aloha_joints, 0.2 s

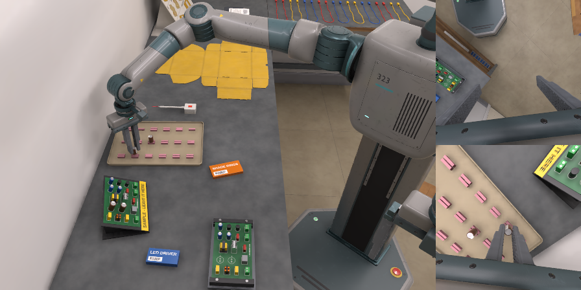R joints 95 75 -118 75 -82 67 -85, 526 -691 49, 0 1 -100, 99 -12 0, 17. L joints 115 43 -96 106 110 -96 63, 559 225 362, 0 0 -100, 0 100 0, 128. Torso joints 702. Base. Camera 1044 204 992, -53 -50 -68, -69 73 1
[2.004, 0.755, -1.668, 1.847, 1.928, -1.678, 1.096, 1.00, 1.654, 1.309, -2.061, 1.301, -1.429, 1.178, -1.489, 0.13, 0.702, 0.000, 0.000, 0.000]

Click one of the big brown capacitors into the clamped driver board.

[2.004, 0.756, -1.668, 1.847, 1.928, -1.678, 1.096, 1.00, 1.745, 1.340, -2.021, 1.354, -1.464, 1.303, -1.474, 0.00, 0.702, 0.000, 0.000, 0.000]
